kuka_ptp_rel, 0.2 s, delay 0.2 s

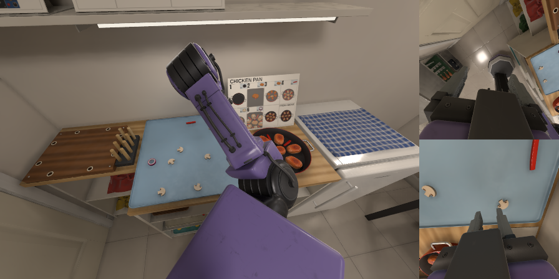R joints 129 5 -50 95 63 -63 -104, 428 -545 86, 1 2 -100, 79 -62 0, 34. L joints 151 44 50 78 -2 -135 75, 492 320 405, 0 0 -100, 0 -100 0, 94. Torso joints 748. Base. Head -54 49. Camera 96 -63 612, 39 -54 -75, -81 -58 0

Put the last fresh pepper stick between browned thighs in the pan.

R: PTP_REL {A1 -6.24, A2 4.54, A3 1.43, A4 -15.34, A5 -0.30, A6 -5.91, A7 9.38}
L: PTP_REL {A1 0.05, A2 -0.11, A3 -0.03, A4 -0.11, A5 0.14, A6 -0.10, A7 0.04}
